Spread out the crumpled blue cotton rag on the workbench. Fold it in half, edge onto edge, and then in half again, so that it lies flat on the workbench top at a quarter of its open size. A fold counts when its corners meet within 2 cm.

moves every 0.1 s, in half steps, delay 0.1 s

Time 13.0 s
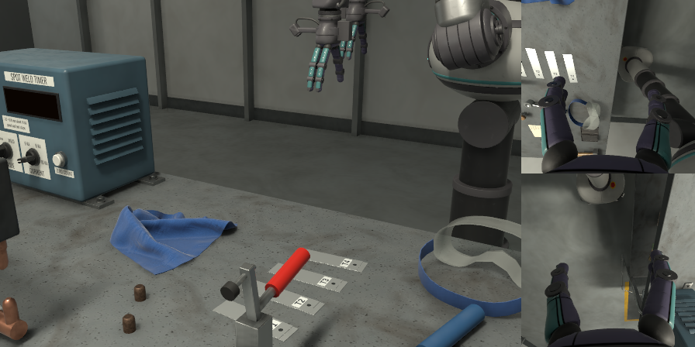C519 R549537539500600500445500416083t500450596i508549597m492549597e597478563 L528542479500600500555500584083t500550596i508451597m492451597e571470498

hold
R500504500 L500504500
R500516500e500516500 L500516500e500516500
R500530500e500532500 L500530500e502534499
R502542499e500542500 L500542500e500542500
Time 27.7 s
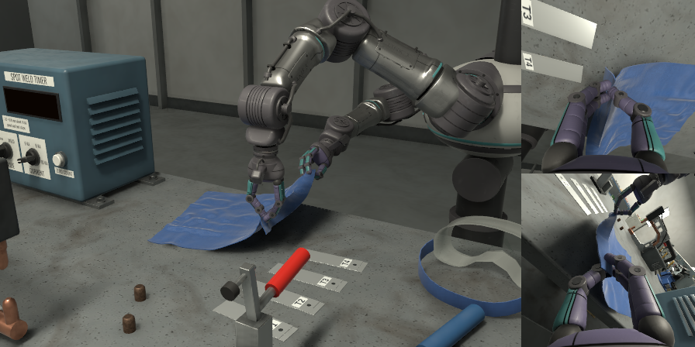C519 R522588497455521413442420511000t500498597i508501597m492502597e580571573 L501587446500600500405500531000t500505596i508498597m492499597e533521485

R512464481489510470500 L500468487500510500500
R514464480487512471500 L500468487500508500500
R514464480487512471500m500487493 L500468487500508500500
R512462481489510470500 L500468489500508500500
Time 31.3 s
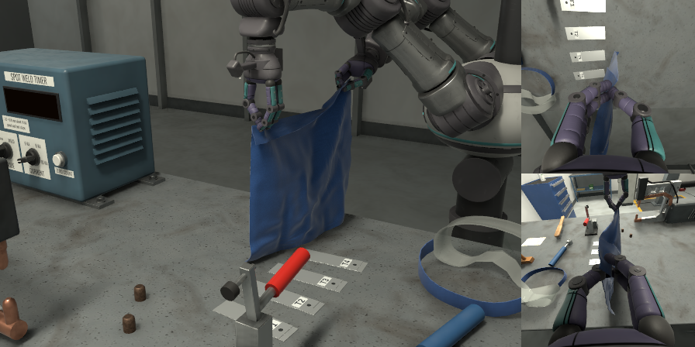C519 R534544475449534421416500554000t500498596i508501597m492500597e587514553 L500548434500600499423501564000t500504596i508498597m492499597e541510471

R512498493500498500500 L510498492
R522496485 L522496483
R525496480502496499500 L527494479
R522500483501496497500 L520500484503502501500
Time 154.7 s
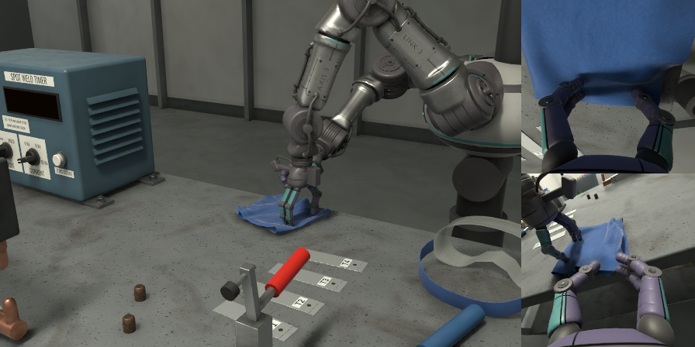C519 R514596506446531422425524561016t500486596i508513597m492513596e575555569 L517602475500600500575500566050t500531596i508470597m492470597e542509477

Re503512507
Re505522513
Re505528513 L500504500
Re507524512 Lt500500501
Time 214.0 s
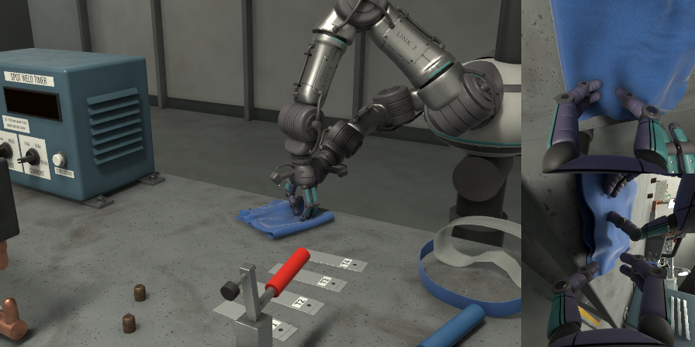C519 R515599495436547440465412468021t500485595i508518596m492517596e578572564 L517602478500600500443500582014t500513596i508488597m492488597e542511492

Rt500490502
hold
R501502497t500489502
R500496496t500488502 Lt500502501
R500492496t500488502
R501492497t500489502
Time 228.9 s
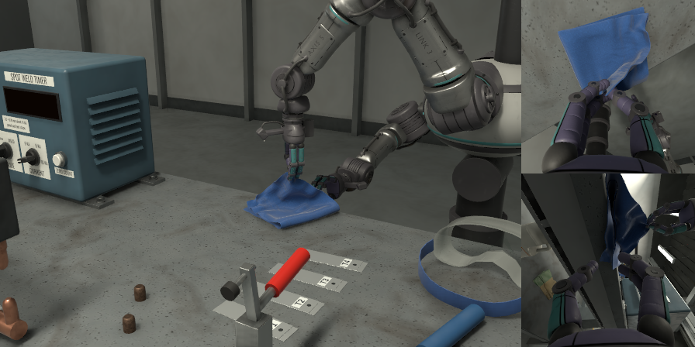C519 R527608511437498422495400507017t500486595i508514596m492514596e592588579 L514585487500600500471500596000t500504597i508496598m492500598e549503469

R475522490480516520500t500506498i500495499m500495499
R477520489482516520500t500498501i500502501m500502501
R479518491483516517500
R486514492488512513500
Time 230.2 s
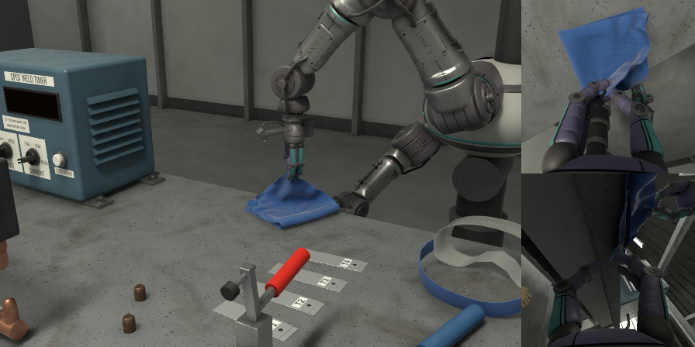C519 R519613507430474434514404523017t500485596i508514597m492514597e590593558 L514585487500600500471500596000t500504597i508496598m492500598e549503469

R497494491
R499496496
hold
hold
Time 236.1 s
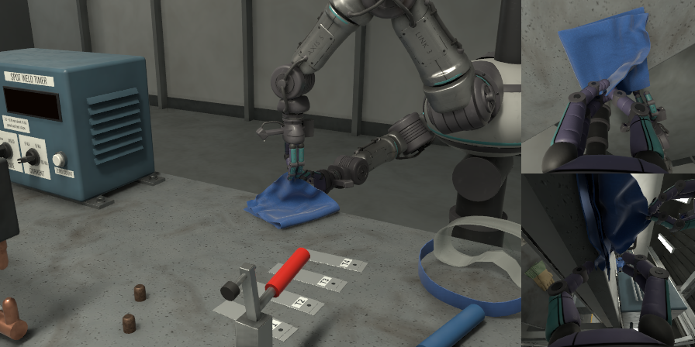C519 R518602505429503429493400502030t500479596i508520597m492520597e591591571 L514585487500600500471500596000t500504597i508496598m492500598e549503469

R502502499491502510500
R504504500483504517500
R505506502479504523500
R506506504476504526500
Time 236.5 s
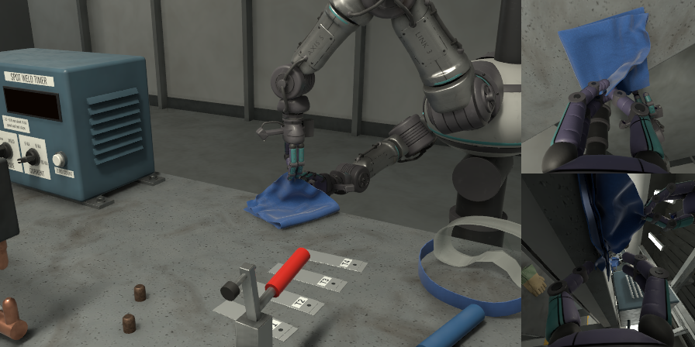C519 R519603505428491431501401511030t500479596i508520597m492520597e591592569 L514585487500600500471500596000t500504597i508496598m492500598e549503469

R503506503476504526500
R503504503477504524500
R503502501486502514500
R503500501
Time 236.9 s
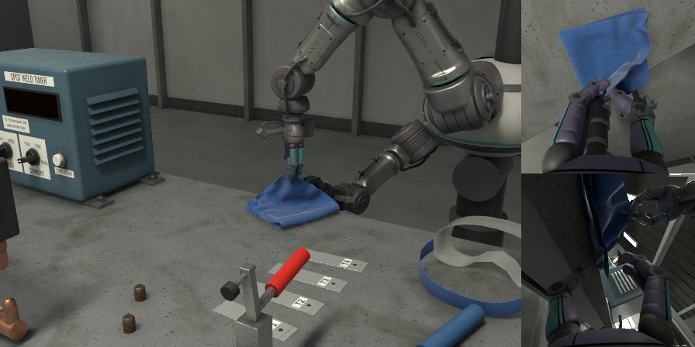C519 R520604506430467437520406528030t500479596i508520597m492520597e591593563 L514585487500600500471500596000t500504597i508496598m492500598e549503469

hold
hold
R499502498t500501500i500499500m500499500
R499502498501502502500t500504500i500495500m500495500
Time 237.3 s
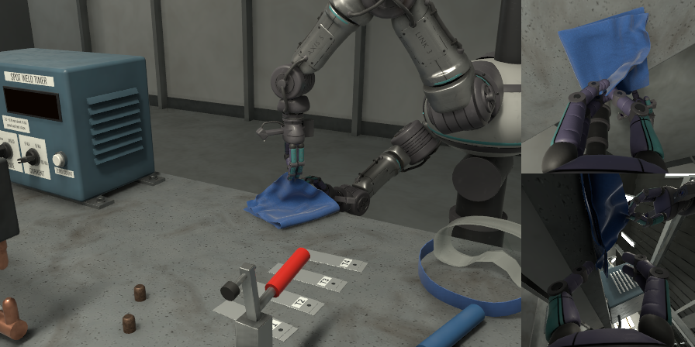C519 R520604506430466437520406528030t500479596i508520597m492520597e591593562 L514585487500600500471500596000t500504597i508496598m492500598e549503469

R499504498
Rt500504500i500495500m500495500
R499504498t500504500i500495500m500495500
R497504499t500504500i500496500m500495500
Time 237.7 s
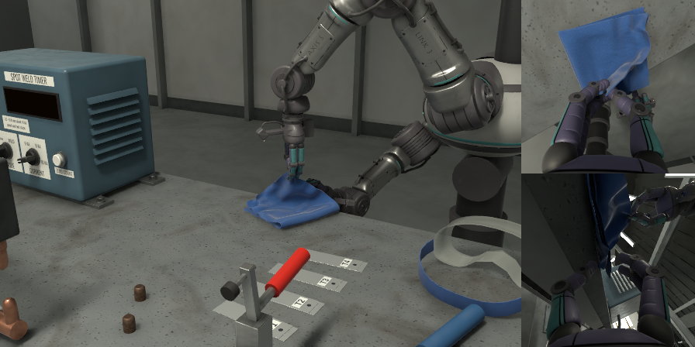C519 R519605506430466437521406528019t500484596i508514597m492515597e590594560 L514585487500600500471500596000t500504597i508496598m492500598e549503469

R499504498t500504500i500497500
Rt500503499i500497499m500498499
R500502500t500500501i500499500m500499500
Rt500501500m500499500
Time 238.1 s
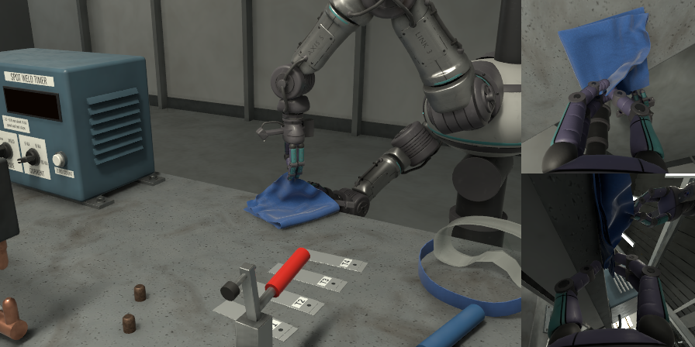C519 R519605506430466437521406528012t500487595i508511596m492511596e590594559 L514585487500600500471500596000t500504597i508496598m492500598e549503469

Rt500506498i500496499m500495499
Rt500501500i500500501m500500501
hold
Ri500502501
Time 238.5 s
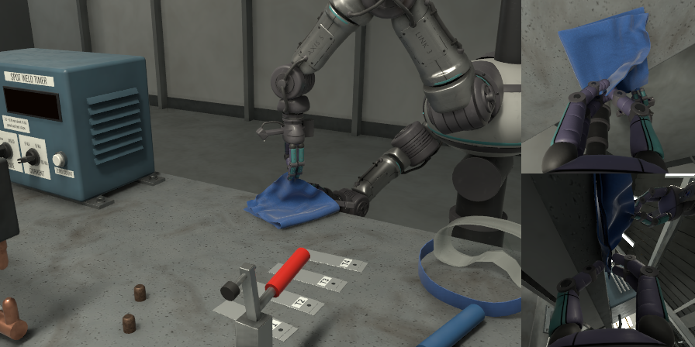C519 R519606506430466437521406528008t500490595i508510597m492509596e590593559 L514585487500600500471500596000t500504597i508496598m492500598e549503469

Rm500501500
hold
R503502503499500498500
R508506510501498497500
R509508512508496493500
R505512507515494484500
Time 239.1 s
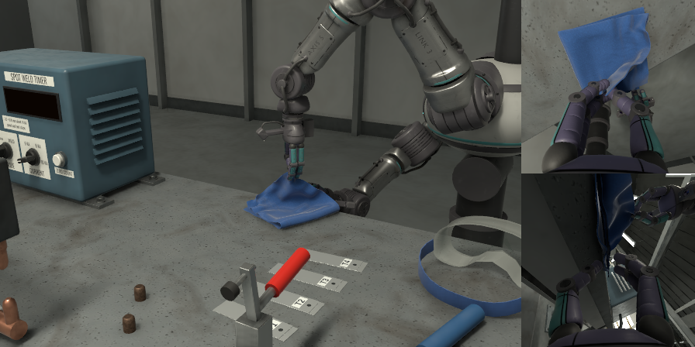C519 R520606507430467437520406527011t500488596i508511597m492511597e591594561 L514585487500600500471500596000t500504597i508496598m492500598e549503469

R501514502518494479500
R500512500519494478500e502494527
R500508500515496484500
hold
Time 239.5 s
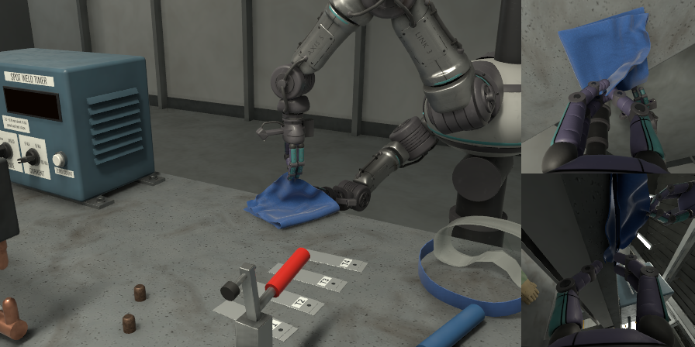C519 R520609507429485431505401516011t500488596i508511597m492511597e591592567 L514585487500600500471500596000t500504597i508496598m492500598e549503469

R500500500502498499500
hold
hold
R495504493
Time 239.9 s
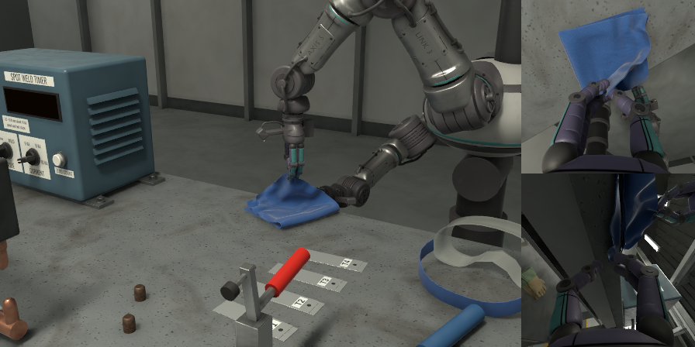C519 R520610508430490429502401512011t500488596i508511597m492511597e591592569 L514585487500600500471500596000t500504597i508496598m492500598e549503469

R491506486
R488502485
R488494485
R492488490
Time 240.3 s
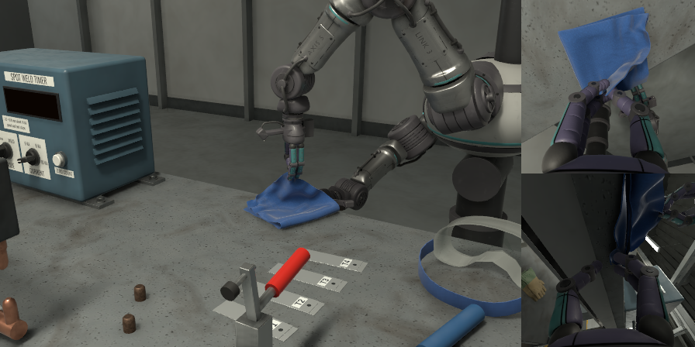C519 R519611505430489429502401513011t500488596i508511597m492511597e589591565 L514585487500600500471500596000t500504597i508496598m492500598e549503469

R496482495
R497480499
R499482498
R500490500
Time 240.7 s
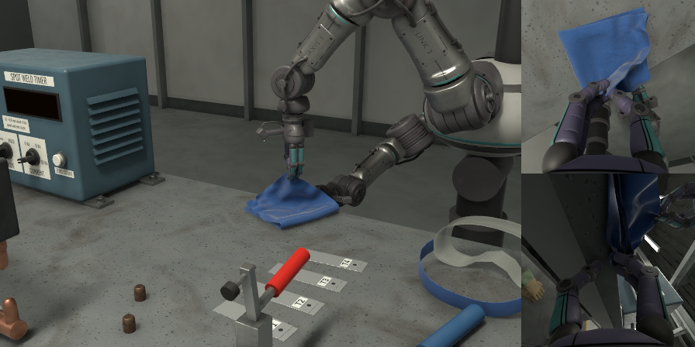C519 R517607504430489429502401513011t500488596i508511597m492511597e588590565 L514585487500600500471500596000t500504597i508496598m492500598e549503469

hold
hold
hold
R501496497500502500500
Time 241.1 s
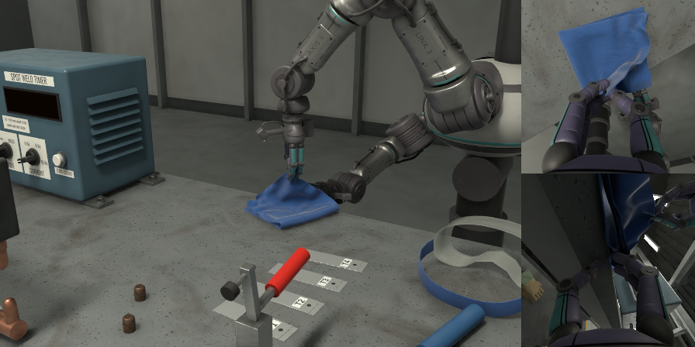C519 R517606504430489429502401513011t500488596i508511597m492511597e588590566 L514585487500600500471500596000t500504597i508496598m492500598e549503469

R503492497
R503492497
R501492497
R501494497
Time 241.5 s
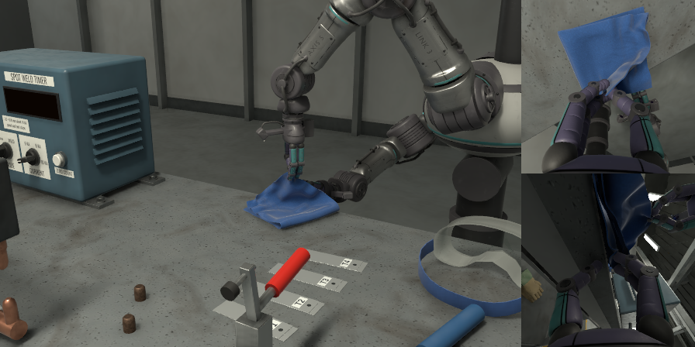C519 R518605503429489430502401513011t500488596i508511597m492511597e589590566 L514585487500600500471500596000t500504597i508496598m492500598e549503469

R501496497
R501498497
hold
hold
Rt500501500i500497500m500498500
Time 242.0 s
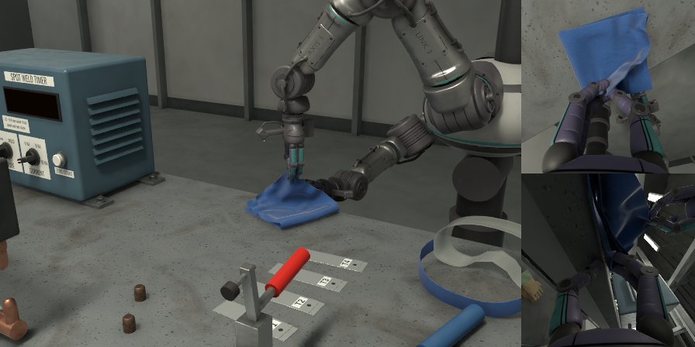C519 R518604503429489430502401513011t500488596i508511597m492511597e589591566 L514585487500600500471500596000t500504597i508496598m492500598e549503469

Rt500505500i500494500m500495500
Rm500495500
Rt500505500i500494500m500495500
Rt500505500i500494500m500494500
Rt500505500i500494500m500495500
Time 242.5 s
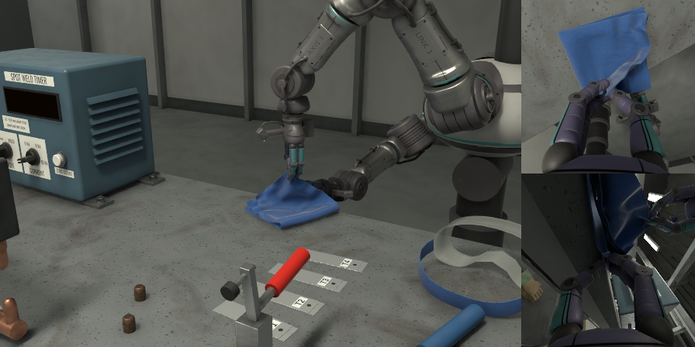C519 R518604503429489430502401513002t500493596i508506597m492506597e589591566 L514585487500600500471500596000t500504597i508496598m492500598e549503469

Rt500505500i500493499m500494499
Rt500506500m500494500
Rt500506499m500494499
Rt500505497i500494497m500496498
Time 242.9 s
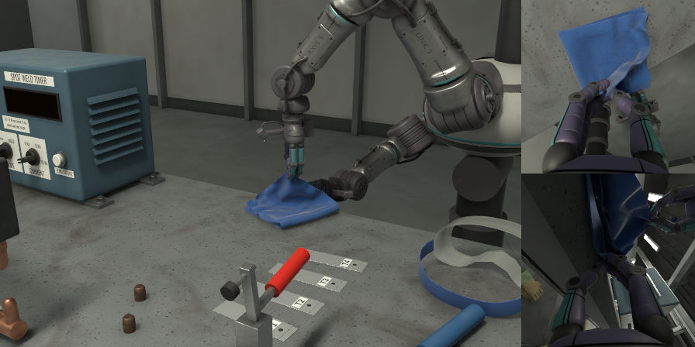C519 R518604503429489430502401513000t500495597i508503598m492503598e589591566 L514585487500600500471500596000t500504597i508496598m492500598e549503469

Rt500510494i500489495m500491495
Rt500510495m500492496
hold
Rm500493497
hold
Rt500510495
Rt500511495i500490495m500493496
R500498500m500492496 L499498498
R503488501502498495500i500489495 L496490489501496502500
R504474500504498488500t500511494 L492478478501492502500
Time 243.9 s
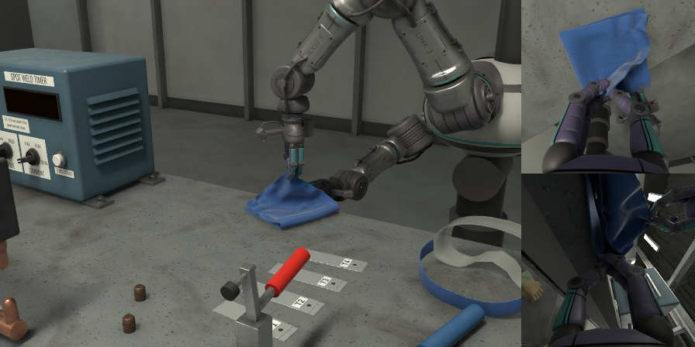C519 R518604503429490430502401512000t500496597i508501598m492500597e589591566 L513585487500600500471500596000t500504597i508496598m492500598e549503469

R505462502504496482500 L486468467500488500500
R506454500502494476500t500512494m500492496 L483462459500486500500
R509448495498494473500 L480460456498484501500
R511446489494496472500e511518489 L480458456498484501500
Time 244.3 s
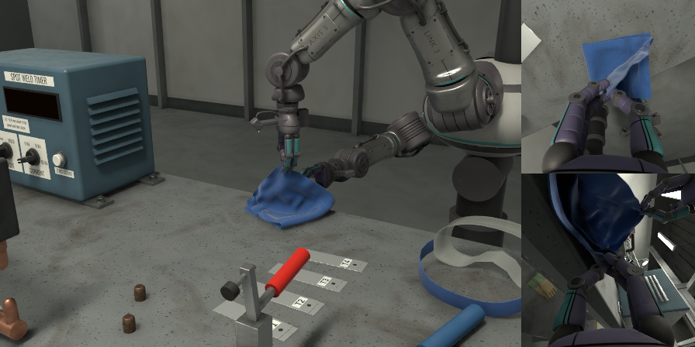C519 R519596503431502427486402510000t500497597i508501598m492500597e590590570 L510578479499600501462499592000t500504597i508496598m492500598e552502464

R510444488490498472500t500512493i500488494 L480458458500486500500e512496491
R508442486489500470500m500491495 L480458458500486500500e510494505
R510442486489498470500t500512493 L480458458500486500500e506494515
R510444486487498471500t500513493 L480458458500486500500e500494517
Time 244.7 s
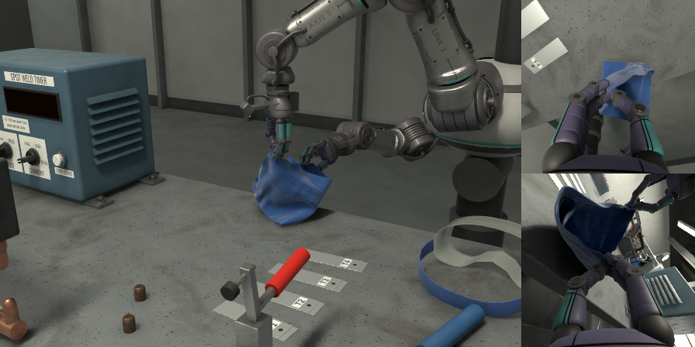C519 R521583500434511426465408517000t500497597i508501598m492499597e591593567 L506569470499600500452500587000t500504597i508496598m492500598e555501463

R509444484487500471500 L480460458500484500500e496498518
R509442484488500468500e475474486 L481460460500486500500e492500518
R509442484489500470500i500488493e470460499 L482460462498486501500e491502516
R508444482487500471500i500487493m500491495e467452504 L485460465496486501500e492502514
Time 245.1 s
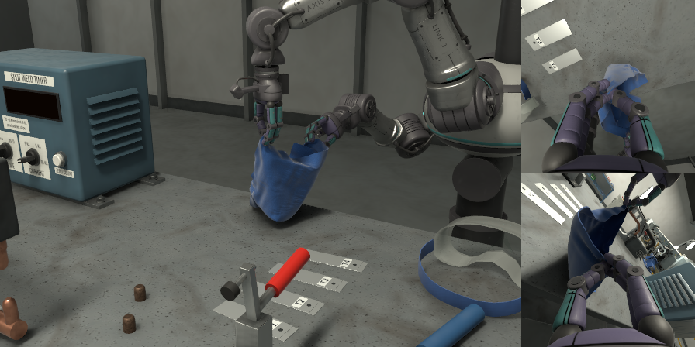C519 R523571496438519424445421525000t500498596i508501598m492499596e587589563 L501560461499600500442499582000t500504597i508496598m492501598e554500466

R508446482485504471500t500513492e469450503 L491460469496488501500e496502512
R509444479485506471500e471448502 L494460472497490503500e497500514
R509444479487506471500t500514492e472444500 L497462474495490504500e497500516
R509446479487506471500e476440498 L497462474495490504500e497500514
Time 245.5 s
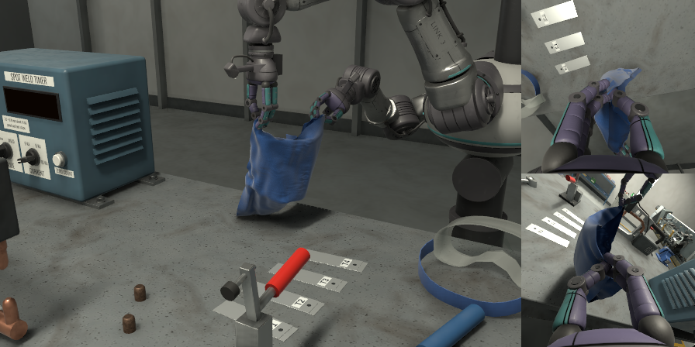C519 R525559492441525423430437534000t500498596i508501598m492499596e580578563 L499551454498600497435500576000t500504597i508496598m492501598e553501469

R508446482485506471500m500490495e478438498 L495460474495490504500e493502511
R509444479485506471500i500486492e481434494 L495462474495490504500
R508444480487508471500t500515491m500490494e484430491 L497462474493490505500
R508446480488508473500e490430495 L497462474495488504500
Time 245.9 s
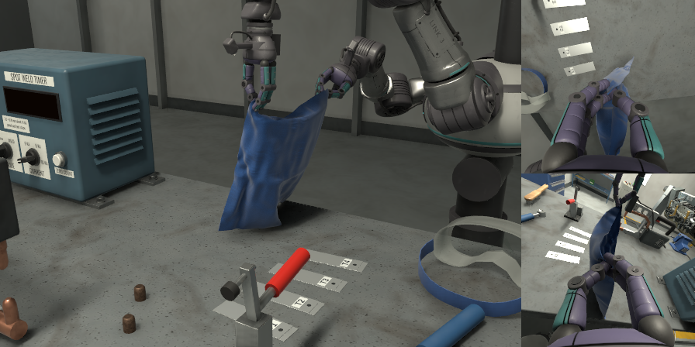C519 R527547488443530423420458543000t500498596i508501598m492498597e575565563 L498543448495600493430501571000t500504597i508496598m492501598e552501471

R508448482486506473500e493436492 L497464475495488504500
R507450485486506473500e497446486 L495468476495490504500e497504497
R506460487490504480500e500458487 L497474482497494503500e493502492
R505474490493502488500e501474491 L500482487498496501500
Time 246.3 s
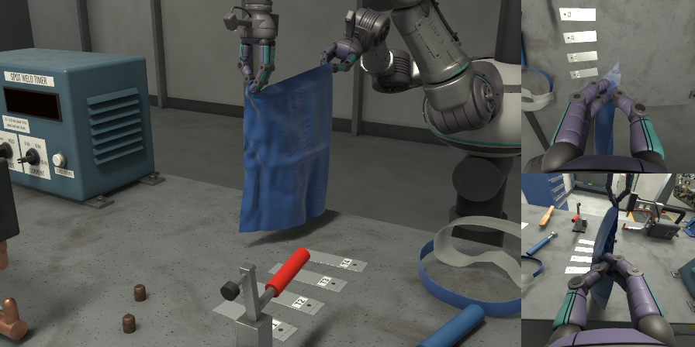C519 R528536484445533423416479550000t500498596i508501598m492498596e574551560 L497535443492599489424501565000t500504597i508496598m492501598e551502470

R502486495e500486496 L500490494
R502494499499500498500 L499496498
hold
hold
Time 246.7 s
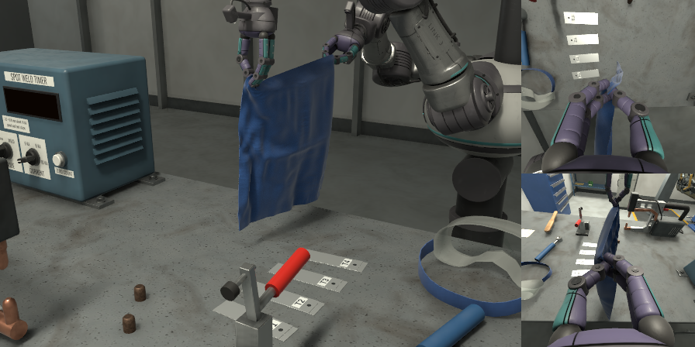C519 R529534483446534423416483551000t500498596i508501598m492498596e574547559 L497534442493599488423502564000t500504597i508496598m492501598e550503468

hold
hold
hold
hold
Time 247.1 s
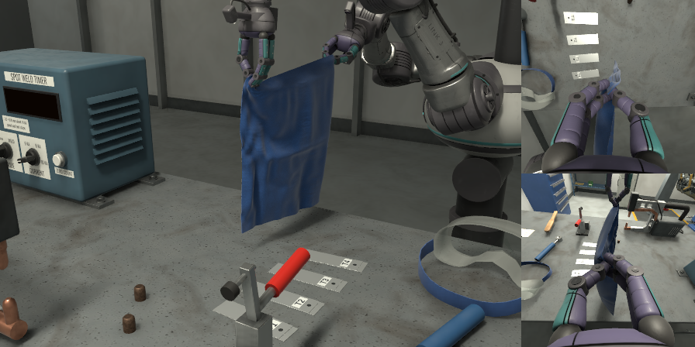C519 R529534483446534423416483551000t500498596i508501598m492498596e574547559 L497534442493599488423502564000t500504597i508496598m492501598e550503468

hold
hold
hold
hold
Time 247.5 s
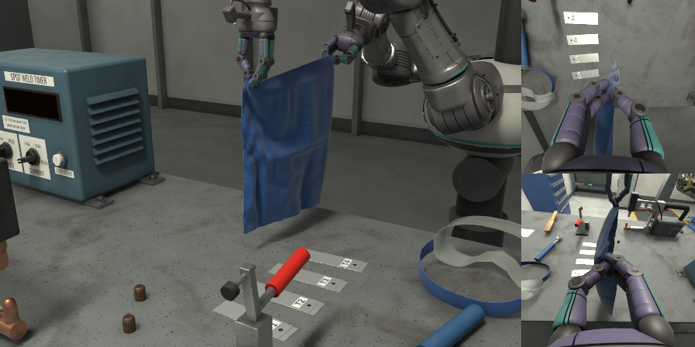C519 R529534483446534423416483551000t500498596i508501598m492498596e574547559 L497534442493599488423502564000t500504597i508496598m492501598e550503468

hold
hold
hold
hold
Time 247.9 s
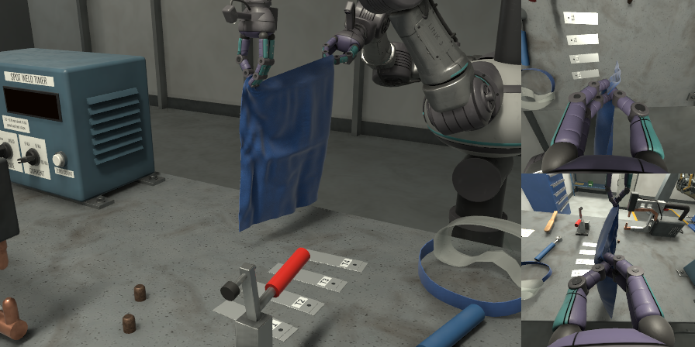C519 R529534483446534423416483551000t500498596i508501598m492498596e574547559 L497534442493599488423502564000t500504597i508496598m492501598e550503468

hold
hold
hold
hold
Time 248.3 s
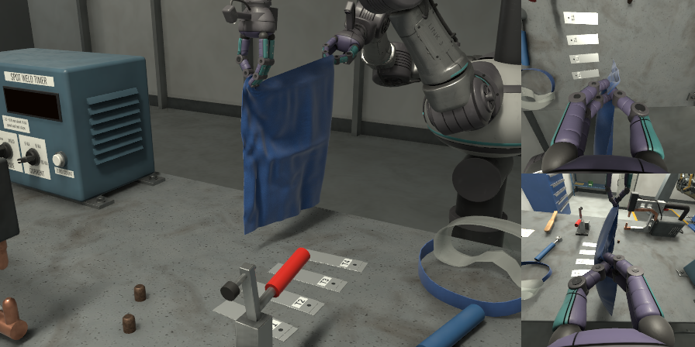C519 R529534483446534423416483551000t500498596i508501598m492498596e574547559 L497534442493599488423502564000t500504597i508496598m492501598e550503468

hold
hold
hold
hold
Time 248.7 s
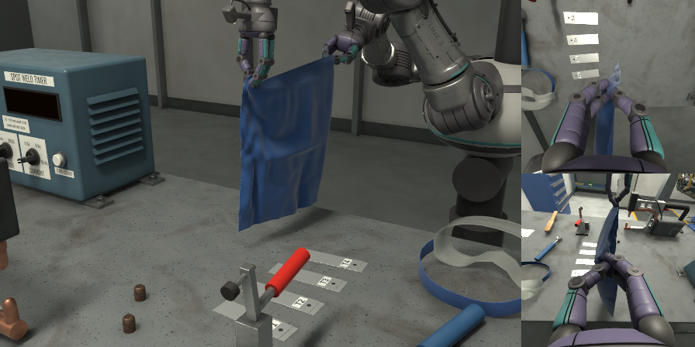C519 R529534483446534423416483551000t500498596i508501598m492498596e574547559 L497534442493599488423502564000t500504597i508496598m492501598e550503468

hold
hold
hold
hold
hold
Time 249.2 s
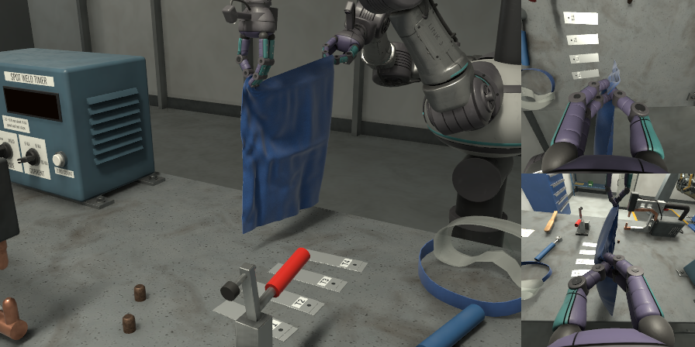C519 R529534483446534423416483551000t500499596i508501598m492497596e574547559 L497534442493599488423502564000t500504597i508496598m492501598e550503468

hold
hold
hold
hold
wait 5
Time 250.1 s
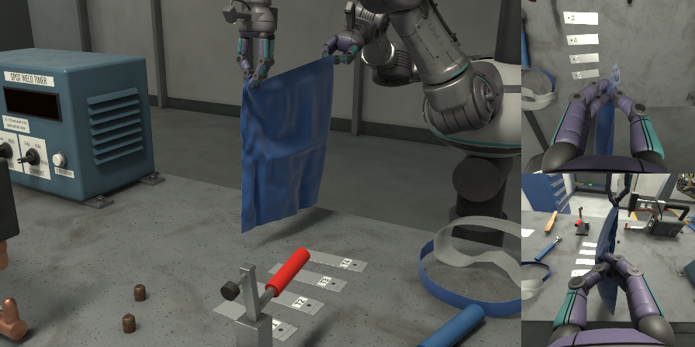C519 R529534483446534423416483551000t500499596i508501598m492497596e574547559 L497534442493599488423502564000t500504597i508496598m492501598e550503468

hold
hold
R513506489499500496500e501494502 L508504488504500499500
R523514476496500495500e501488502 L516512475509500495500
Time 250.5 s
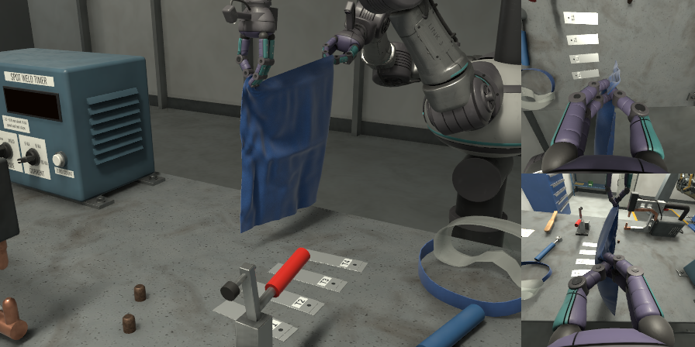C519 R529534483447534423416484551000t500499596i508501598m492497596e574547559 L497534442493599489423502564000t500504597i508496598m492501598e550503468

R532520467493500492500e503482503 L522520466514500491500
R535526463492500490500e502484499 L523526464517500489500
R526536473495500493500e500492500 L517534470512500493500e496508482
R514544486499500496500e500498506 L506542483e491504505
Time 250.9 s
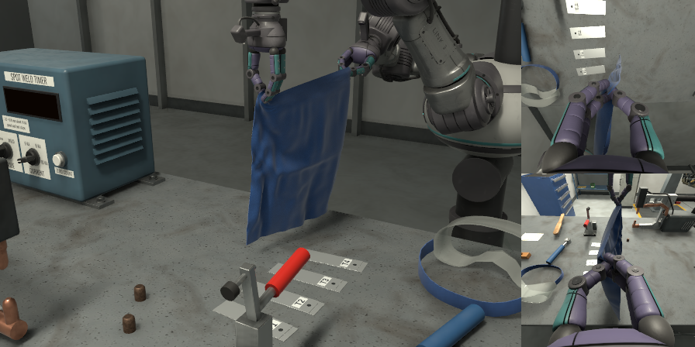C519 R536539476448534421415491552000t500499596i508501598m492497596e574544559 L501539435499600499424500564000t500504597i508496598m492501598e550504462

R493542509498506494500e501502515 L489540504e483510517
R475534524495512491500e500512517 L472534521e475514518
R461534534491514488500 L459534532
R453536539489518489500 L453536539499498503500
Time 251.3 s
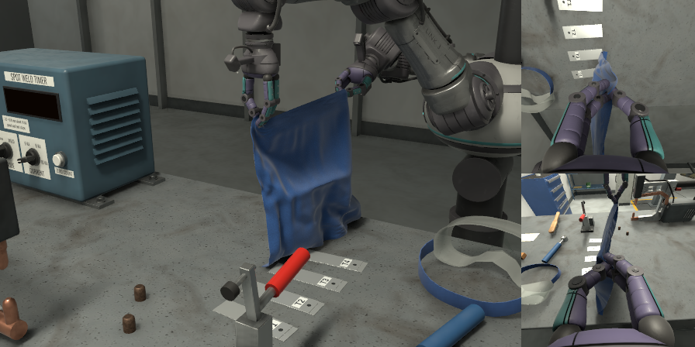C519 R533548478446534423418497557000t500499596i508501598m492497595e574545562 L498547436500600500424500565000t500504597i508496598m492501598e546506464

R451544542490520491500 L451544542500498504500
R453550541491520493500 L453550541500500506500
R455554540493520492500 L453554539500500506500
R454556538492520490500 L453556539498500505500
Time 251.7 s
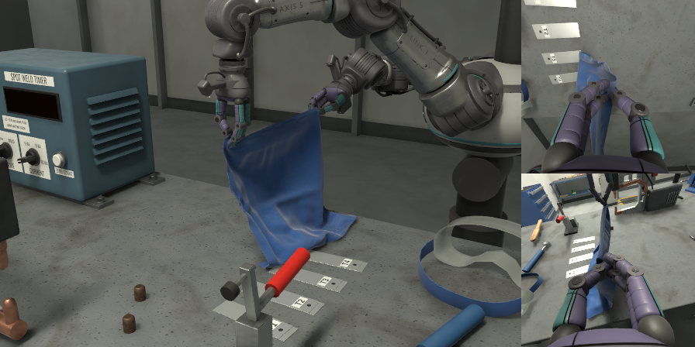C519 R522558487437533429427507568000t500499596i508501598m492497595e575553566 L487558445496600500423497564000t500504597i508496598m492501598e540511468

R454556538490520491500 L453556541498500505500
R455556540491520493500 L455554540498500507500
R454554538489522493500 L456554538500500513500
R456554538487522494500 L456554538500500517500
